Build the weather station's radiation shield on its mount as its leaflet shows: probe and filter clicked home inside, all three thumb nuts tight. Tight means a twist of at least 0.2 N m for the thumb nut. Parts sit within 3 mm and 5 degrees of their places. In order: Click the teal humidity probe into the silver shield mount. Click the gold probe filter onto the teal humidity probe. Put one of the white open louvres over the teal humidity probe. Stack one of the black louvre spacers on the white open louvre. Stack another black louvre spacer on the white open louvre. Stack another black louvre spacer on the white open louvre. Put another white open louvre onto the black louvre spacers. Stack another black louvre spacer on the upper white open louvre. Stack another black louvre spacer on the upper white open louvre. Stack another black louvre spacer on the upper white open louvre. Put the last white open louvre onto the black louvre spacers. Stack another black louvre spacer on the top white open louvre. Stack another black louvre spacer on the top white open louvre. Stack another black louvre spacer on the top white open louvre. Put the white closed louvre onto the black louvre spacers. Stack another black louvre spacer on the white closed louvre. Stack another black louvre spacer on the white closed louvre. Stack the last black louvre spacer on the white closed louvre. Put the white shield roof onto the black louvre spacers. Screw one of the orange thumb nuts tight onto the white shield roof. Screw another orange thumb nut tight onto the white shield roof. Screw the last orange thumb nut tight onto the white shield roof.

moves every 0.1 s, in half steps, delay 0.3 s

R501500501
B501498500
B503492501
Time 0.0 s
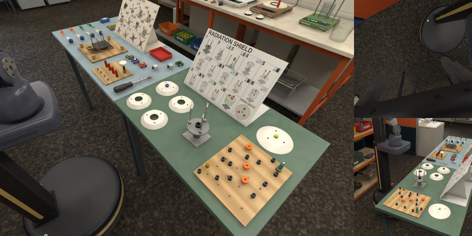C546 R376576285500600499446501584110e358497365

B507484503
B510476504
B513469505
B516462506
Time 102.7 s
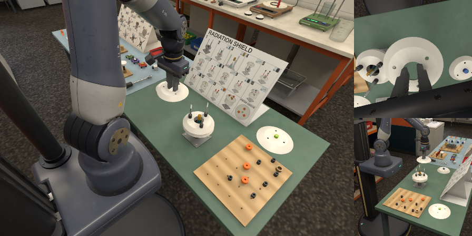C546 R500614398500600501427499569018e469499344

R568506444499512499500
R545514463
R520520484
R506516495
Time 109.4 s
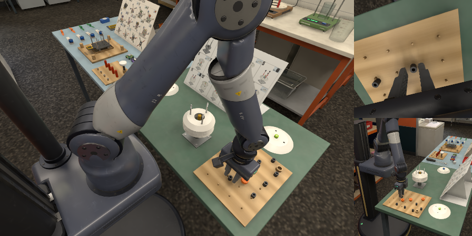C546 R549655329500600500436500577024e518519327

R499498499500500500485
hold
hold
hold
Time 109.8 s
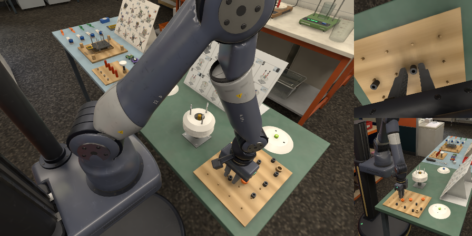C546 R550656329500600500436500577023e519520327

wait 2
R500484500
R499466501
R494442511
R488426522
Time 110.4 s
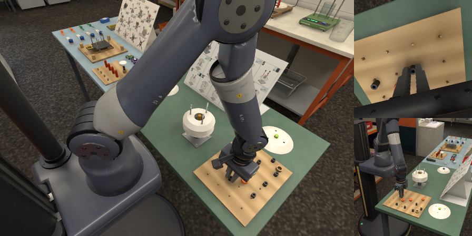C546 R550656329500600500436500577013e519520327

R479420539
R471422554
R468426560
R467426561
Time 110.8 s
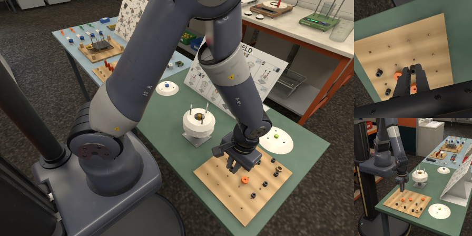C546 R548642333500600500436500577013e509512328

R468426563
R470428564
R471436571
R472446581
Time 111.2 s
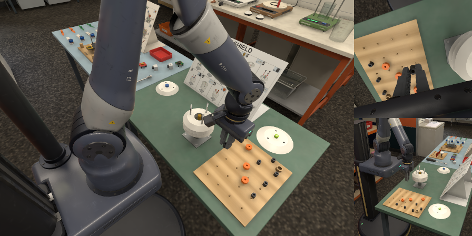C546 R541626346500600500436501577013e492503332

R476462588
R480476593
R483490593
R487498580
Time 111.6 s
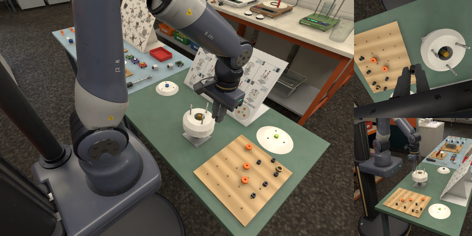C546 R535613362500600500436501577013e479499333

R492500556
R493502534
R497500514
hold
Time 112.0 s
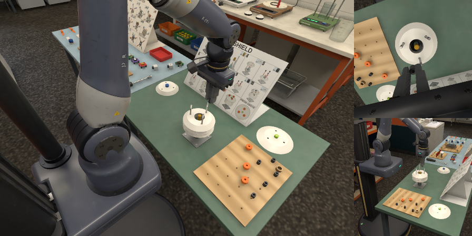C546 R531611381500600500436500577013e479500340

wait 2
R500512497
R500524497
R501526499
R500520500
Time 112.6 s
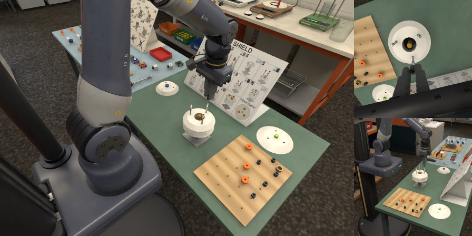C546 R531611384500600500436500577013e480500342

R500522500
R499530499
R499542499
R499550499
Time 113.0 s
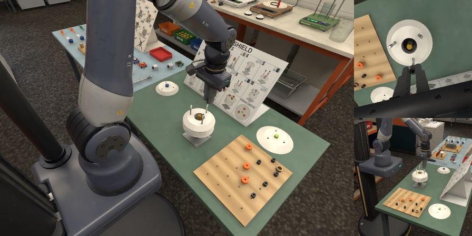C546 R531616384500600500436500577013e482502344

R500540497
R500524497
R499510499
hold
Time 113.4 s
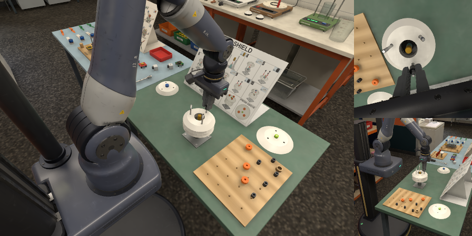C546 R531625384500600500436500577013e487504348

hold
hold
R501498499500500500510
R501498499500500500508
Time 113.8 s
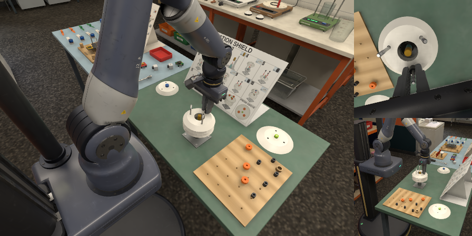C546 R531628384500600500436500577012e489505349

hold
R499500499
hold
hold
hold
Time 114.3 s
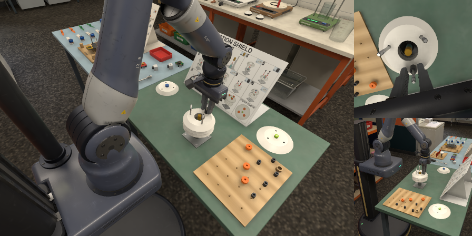C546 R531628384500600500436500577020e489505349

R499478499
R500456497500502500503
R507430490
R519418477500502500500
R541442450500506500500
R563480427500510500500
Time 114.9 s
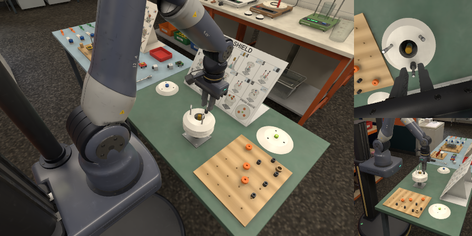C546 R531622384500600500437500577024e486504347

R575510422500512500500
R578526425500512500500
R576544435499510499500
R574558444499512499500
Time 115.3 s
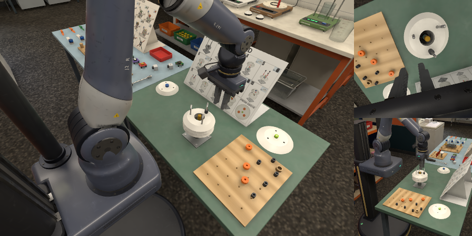C546 R541612372500600500441499581023e484501339

R574568450499512499500
R574570456499512499500
R574572456499512499500
R571574456500510500500
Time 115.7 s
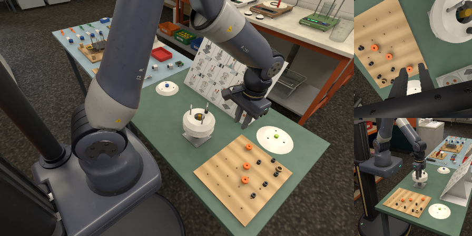C546 R558622359500600500448499586023e497506338

R564572460500510500500
R552566468499510499500
R530552483
R512538492
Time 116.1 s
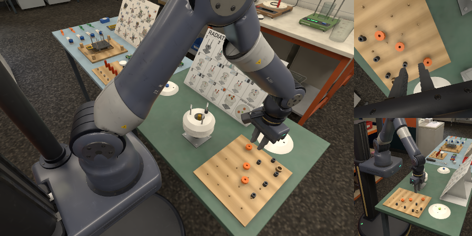C546 R574638349499600500455499589023e515517337

R503518497
R499504499
hold
hold
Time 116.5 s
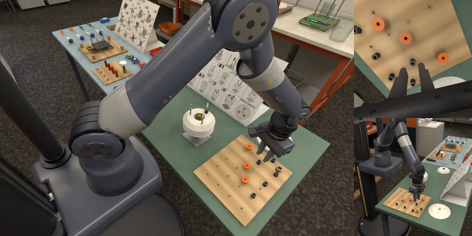C546 R580648346499600500458500591023e524527336

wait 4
R497498500
hold
hold
hold
R499516499
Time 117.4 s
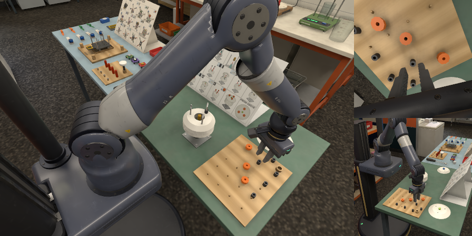C546 R579648346500600499458500591023e524527336

R497534497
R497538497
R499528499
R499516499
hold
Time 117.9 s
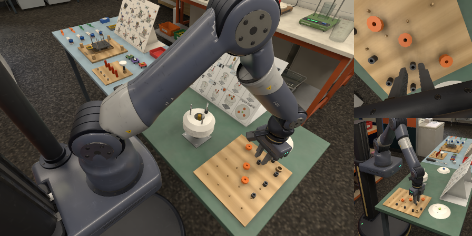C546 R579653345500600499458500591023e526529336

hold
R497498500500500500485
hold
hold
hold
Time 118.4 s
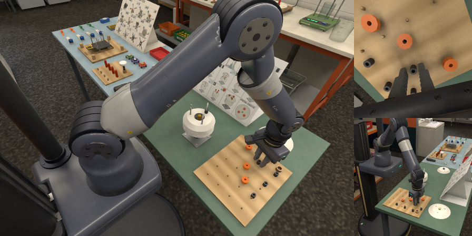C546 R579656345500600499458500591023e528531336

hold
hold
R500484500
R497464500
R487442507
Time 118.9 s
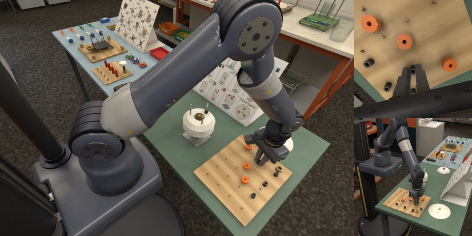C546 R579656345500600499458500591013e528531336

R473428515
R455424525
R439430535
R432432542
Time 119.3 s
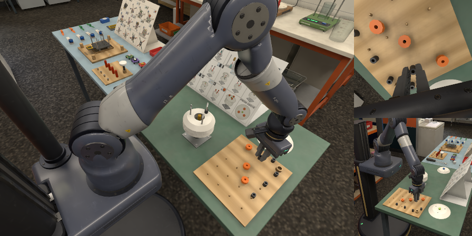C546 R578649346500600499458500591013e524527336

R431432540
R431430540
R431432540
R428438540
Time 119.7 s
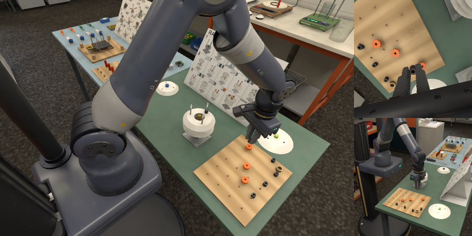C546 R565631355500600499458501591013e510514338

R424442541
R421454544
R415466547
R411480545
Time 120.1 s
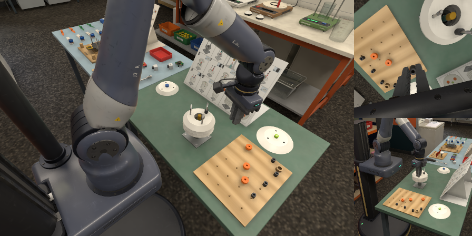C546 R549617364500600499458501591013e493504338

R411490545
R416498542
R425500537
R447500525
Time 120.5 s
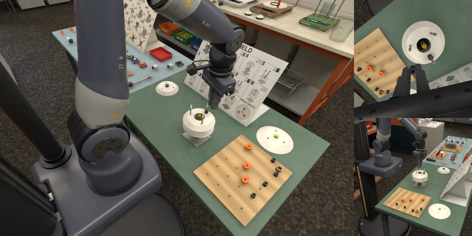C546 R530611374500600499458501591013e479499337

R468500516
R486500508
hold
hold
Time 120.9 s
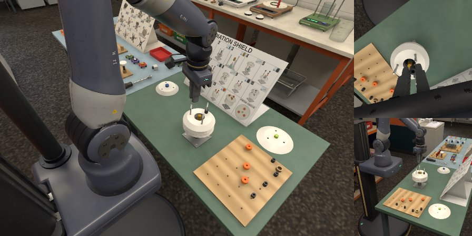C546 R516611381500600499458501591013e471497337

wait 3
R501500499
hold
R501500499
hold
hold
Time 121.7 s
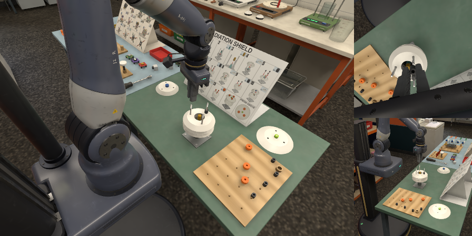C546 R515611382499600500458500591013e471497337

R500512500
R500526500
R500526500
R501520499501500499500
R500522497
R499528499
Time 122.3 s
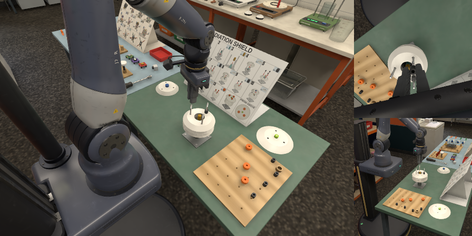C546 R515614382499600500458500591013e472498338

R499542499
R500550500
R501540499
R500524497
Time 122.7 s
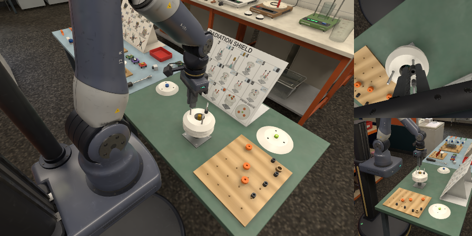C546 R515619382500600500458500591013e475499341

R499510499
hold
hold
hold
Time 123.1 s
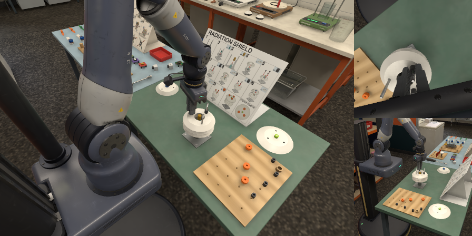C546 R515628382500600500458500591013e480502346

R501500499500500500510
R501500499500500500507
hold
hold
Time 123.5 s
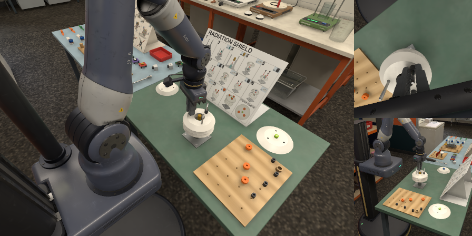C546 R515628382500600500458500591013e480502347

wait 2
R499480499
R500456497500500500504
R509430495
R522418491500498500500
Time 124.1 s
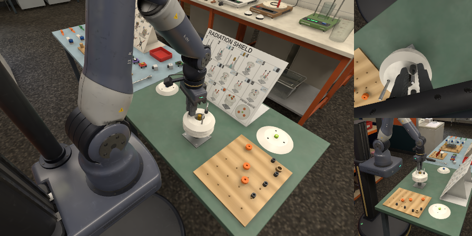C546 R515628382500600500458500591020e481502347

R553440478500490500500
R585476465499484501500
R600500458499482501500
R600506458500482500500
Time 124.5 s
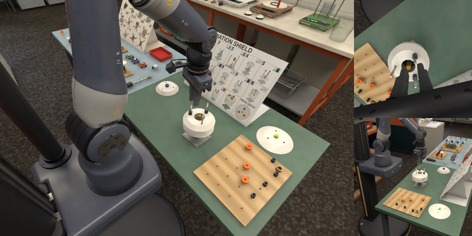C546 R519613381500600500457500590020e474498339

R598514458500484500500
R598524458500484500500
R596534459499482499500
R591542459500480497500
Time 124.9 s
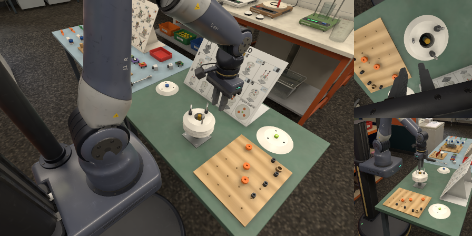C546 R540612372499600500445499584024e482500338

R589552461500480497500
R585556462500482500500
R582558462500484500500
R582558462500484497500
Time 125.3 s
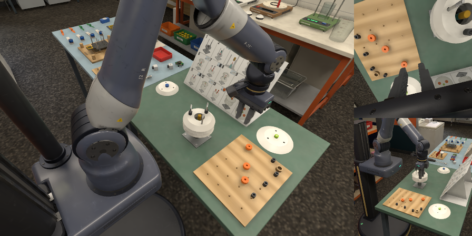C546 R561620363500600500434500575024e498507339

R582558462500482497500
R580558463499482499500
R570558467500486500500
R555554474501488499500
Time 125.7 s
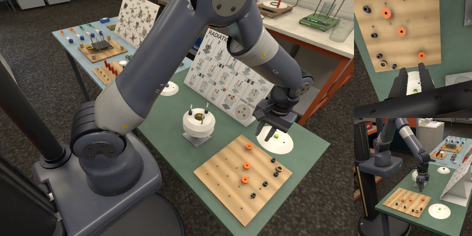C546 R579633355500600500425500566024e515518339

R532544484
R511532495499498499500
R501516499
hold
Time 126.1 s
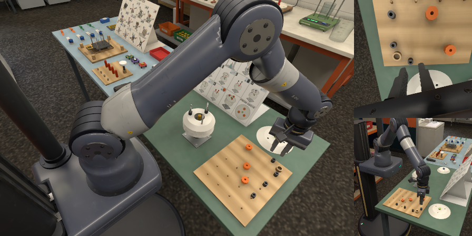C546 R593645348499600500419499558024e528532336

hold
hold
hold
hold
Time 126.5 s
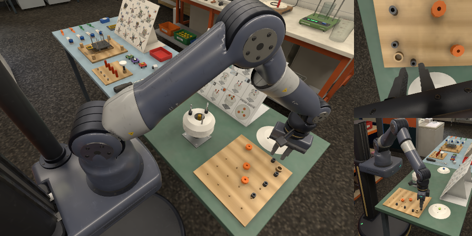C546 R594648348500600500419500558024e531535336

R497498500
hold
R497498500
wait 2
R497508500
R496518498
R497528497
R497530497
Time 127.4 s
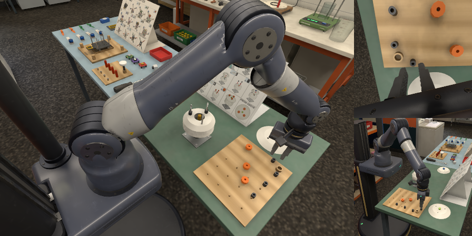C546 R594648348500600500419500558024e531535336

R499524499
R499516499
R499506499
hold
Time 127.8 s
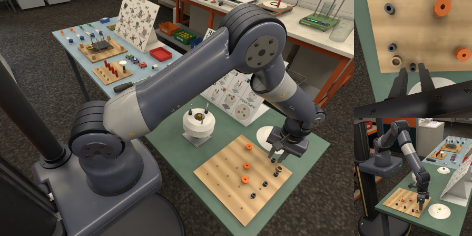C546 R593654347500600500419500558024e533538337

hold
R497500500500500500485
hold
hold
hold
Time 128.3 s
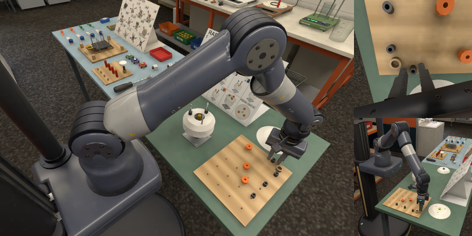C546 R594656347500600500419500558024e533539337

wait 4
R499484499
R497466500
R487444504
R473430512
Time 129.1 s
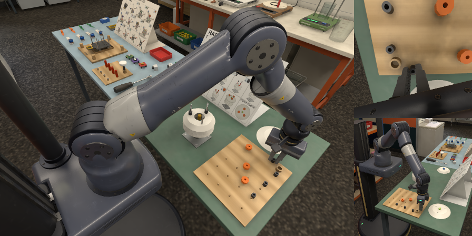C546 R593656347500600500419500558013e534539337

R450428522
R430438530
R422442534
R422444534
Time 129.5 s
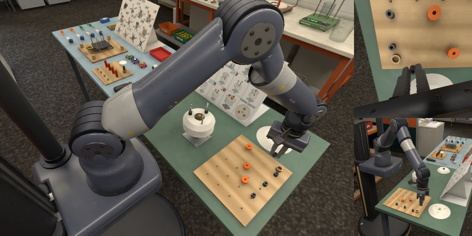C546 R591645349500600500419500558013e528532337

R422444534
R422444534
R420442534
R420444534
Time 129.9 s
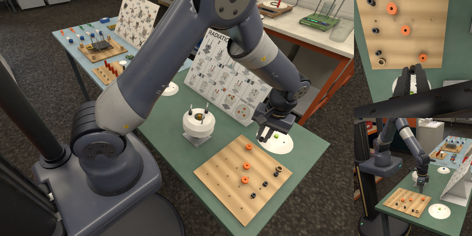C546 R575632356500600500419500558013e514518339

R418446533
R417452528
R412462522
R408472515
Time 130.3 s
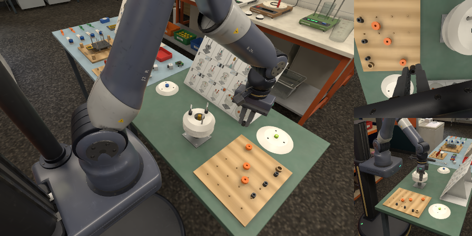C546 R558620364500600500419500558013e498507340

R409482508
R422492504
R445498502
R465498500500500500500
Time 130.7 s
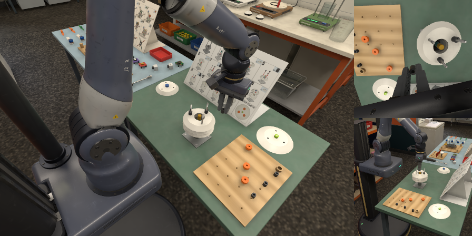C546 R539612369500600500419500558013e482500337

R485500498
hold
R501500499
hold
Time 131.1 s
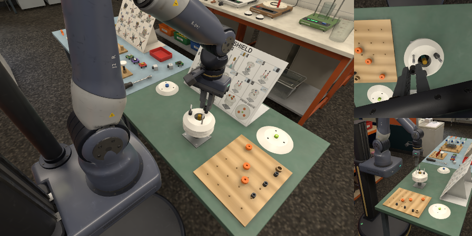C546 R526611370500600500419500558013e473497334

hold
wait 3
R501500499
hold
hold
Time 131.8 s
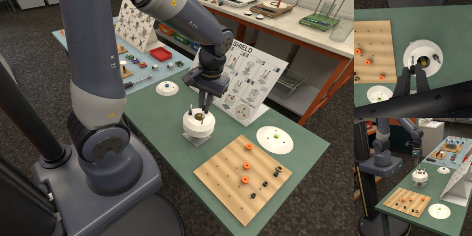C546 R525611370500600500419500558013e473497334

hold
R500512500
R499524499
R500526497
R500520497
R499522499
R500530500
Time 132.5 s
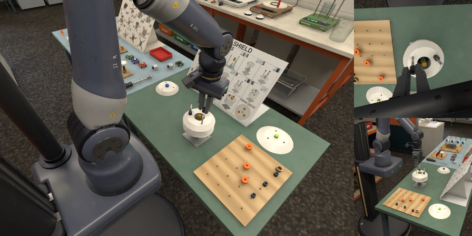C546 R525614370500600500419500558013e475498335

R500542500
R499550499
R499538499
R499524499
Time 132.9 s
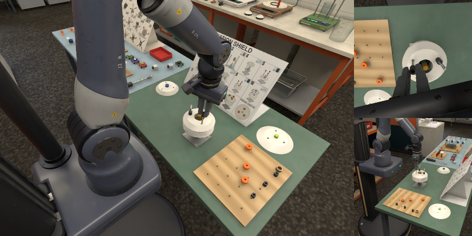C546 R525619370500600500419500558013e478499338

R499510499
hold
R501500499
hold
